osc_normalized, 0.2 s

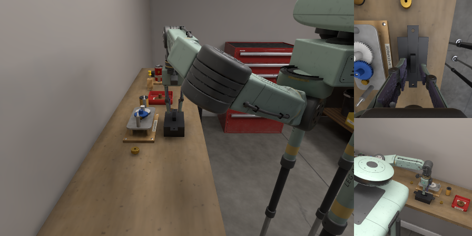R 579 -165 91, 0 0 -100, -100 0 0, 29. Base. Camera 570 534 406, 0 -89 -46, -100 0 1

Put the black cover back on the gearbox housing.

[0.000, 0.000, -0.055, 0.000, 0.000, 0.000, 0.52, 0.000, 0.000, 0.000]
